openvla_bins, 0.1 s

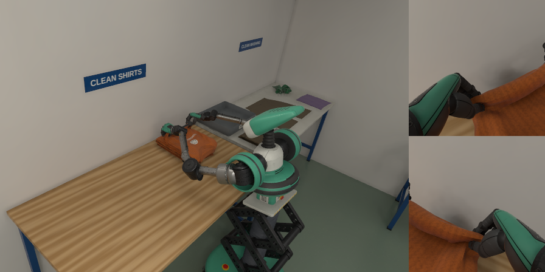R -124 -86 2159, -57 68 45, -66 -71 23, 3, tips 16 31 125, 22 50 125, 5 49 126, -12 48 122, -27 88 110. L -250 -16 2020, -24 52 82, 65 71 -26, 3, tips 15 -34 126, 22 -53 126, 2 -51 127, -13 -48 123, -28 -49 109. Base. Camera 1964, 11 -85 -51

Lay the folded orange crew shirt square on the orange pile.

125 129 130 128 128 128 0 128 128 128 128 128 128 128 128 128 128 128 128 128 128 128 126 128 130 128 128 128 0 128 128 128 128 128 128 128 128 128 128 128 128 128 128 128 128 128 128
